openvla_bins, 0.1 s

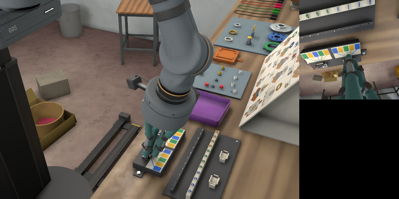R 3 118 757, -20 67 72, 7 74 -67, 11. Camera 1391, -1 -80 -60

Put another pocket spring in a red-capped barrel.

128 128 128 128 128 128 16
